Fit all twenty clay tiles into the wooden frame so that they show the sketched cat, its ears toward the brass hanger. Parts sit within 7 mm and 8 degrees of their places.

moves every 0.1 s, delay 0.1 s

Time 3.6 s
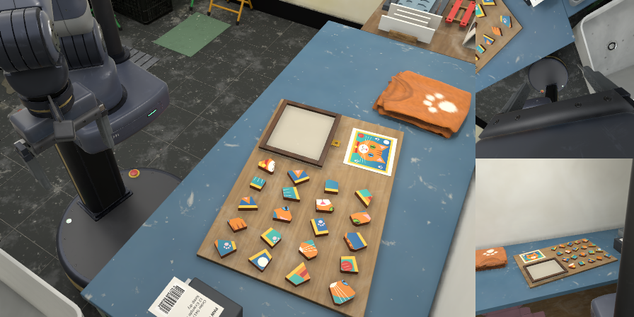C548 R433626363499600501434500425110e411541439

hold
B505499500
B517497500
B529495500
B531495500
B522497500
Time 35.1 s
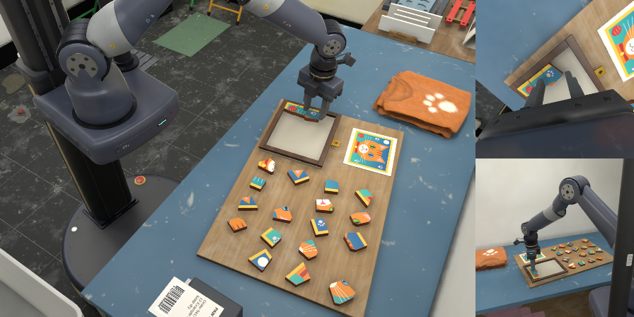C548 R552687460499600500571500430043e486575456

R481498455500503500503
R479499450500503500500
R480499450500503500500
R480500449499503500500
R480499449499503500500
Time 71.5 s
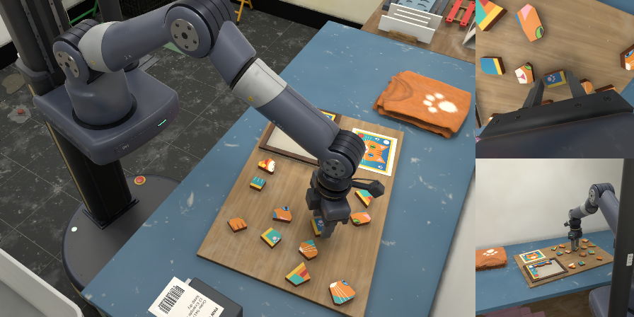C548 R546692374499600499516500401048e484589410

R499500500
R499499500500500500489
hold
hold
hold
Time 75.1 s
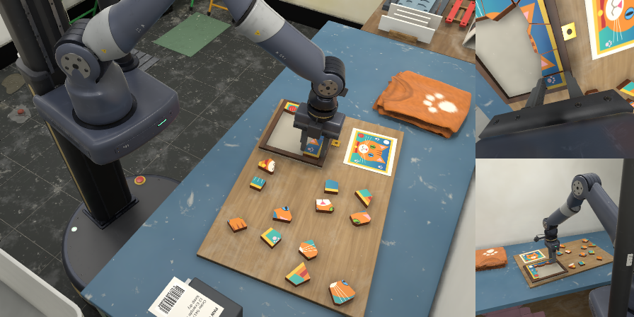C548 R547690428499600499591500459040e485575439

hold
R499499500
hold
hold
R499499500500500500510
R499499500500500500504
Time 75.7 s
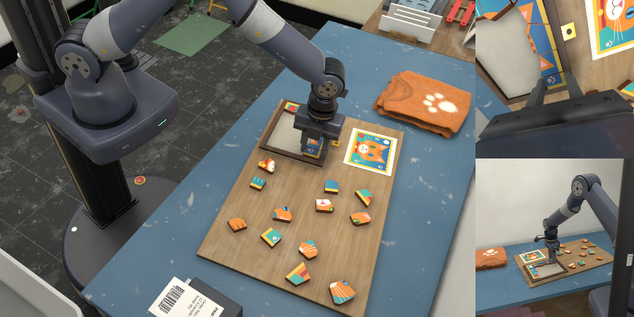C548 R548691428499600499591501459040e485576438

hold
hold
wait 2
R499495500
R499490499500501500500
R500488496500506499500
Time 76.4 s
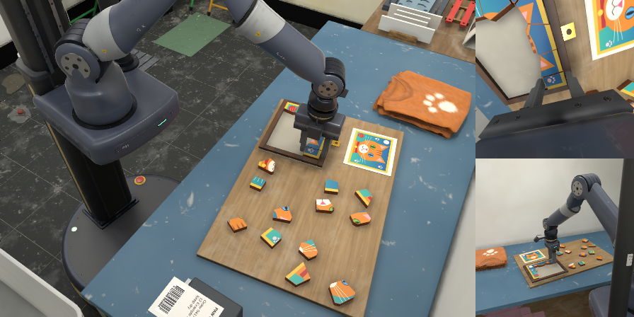C548 R548690428499600499591501459044e485575439

R501490491500513499500
R503495486500520500500
R504498482500526500500
R504499481500528500500
R505499481500528500500
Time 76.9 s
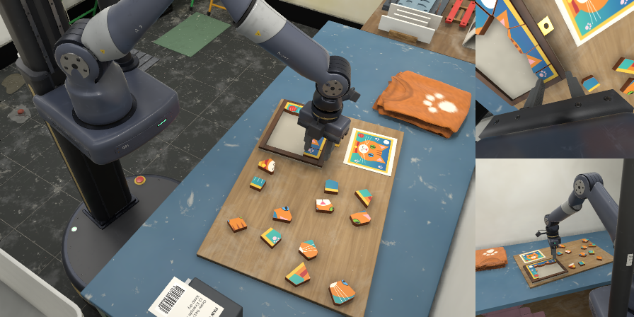C548 R549686422499600499576500435044e485575436

R504499480500528500500
R504499480500529499500
R505499481500528499500
R505499481500528500500
R504499481500529500500
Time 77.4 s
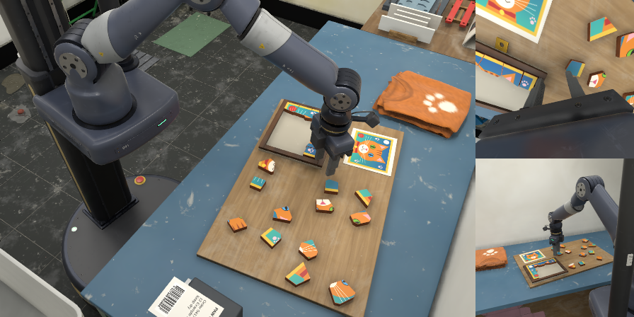C548 R553686412500600499531500405044e486579430

R504500481500528500500
R503505485500522500500
R502509488500516499500
R500506494500508499500
hold
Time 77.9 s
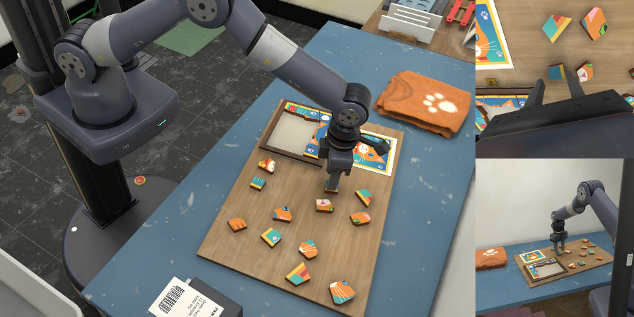C548 R555689403499600500486499401044e488584425

hold
R499499500500500500500
hold
R499502500
R499505500
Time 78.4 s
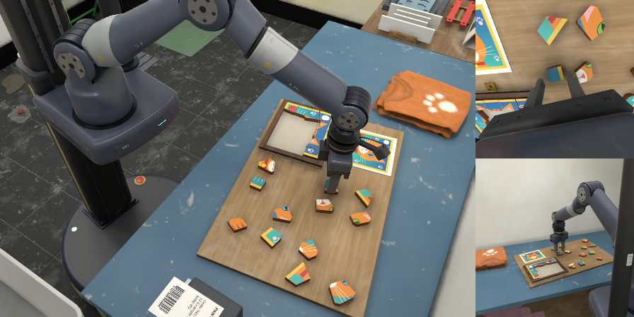C548 R555689402499600500484500401044e488585425

R499507500500501500500
R499506500
R498504501
hold
hold
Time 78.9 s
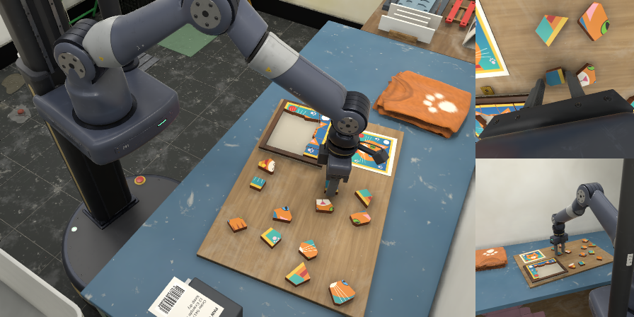C548 R555692402499600500483499401044e489586425

R499499500
R499499500500500500488
hold
hold
hold
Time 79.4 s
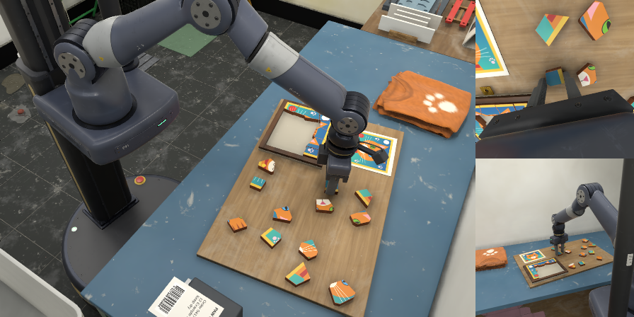C548 R555693403499600500483499401036e489587425

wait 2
R499490500
R498481501
R493479509500502499500
R487484520500504500500
R480490532500507500500
R475496541500510500500
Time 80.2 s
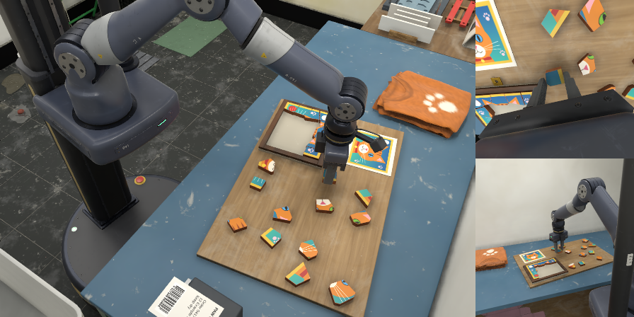C548 R553685407499600499480499402036e486579428

R473499545500510500500
R474500543501510500500
R478503534501508500500
R484505525500506500500
R491504513
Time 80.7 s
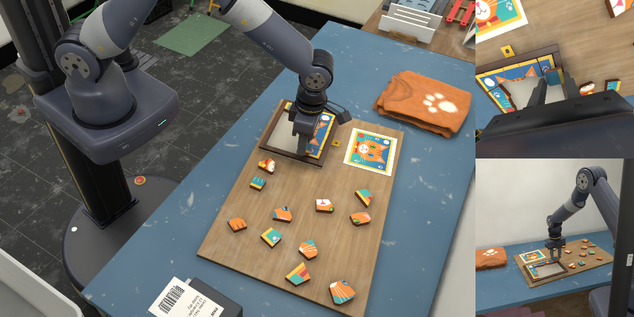C548 R540685429500600499463499407036e480568439

hold
R499500500501500500500
hold
hold
hold
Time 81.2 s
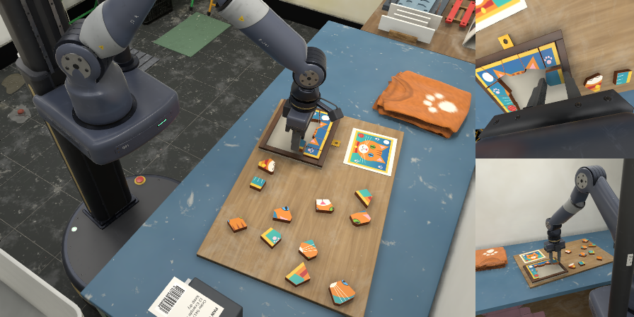C548 R538687432499600500461499408036e479568441

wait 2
R499500499
R499501499
R499504499
R499506499
R500506498
R500505498
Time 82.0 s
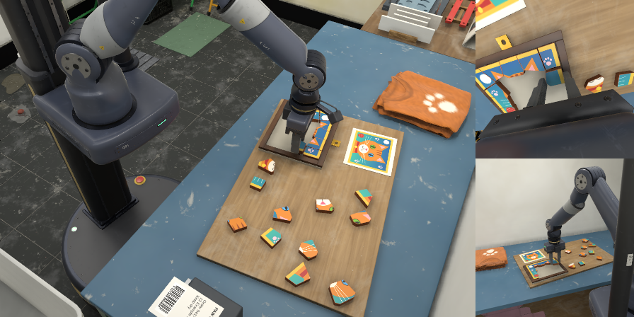C548 R538689432499600500461499408036e480569441

R499503498
R499501499
R499500500
hold
hold
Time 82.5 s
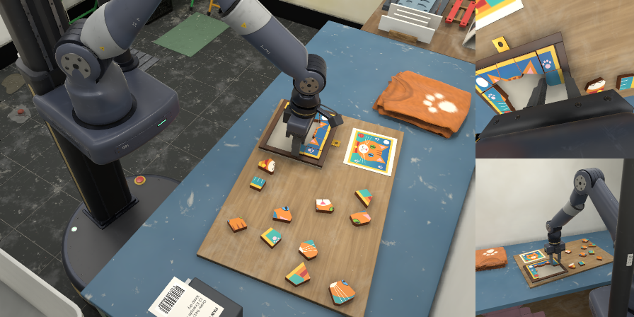C548 R538691432499600500461499408036e481570440

R499499500500500500510
R499499500500500500504
hold
hold
hold
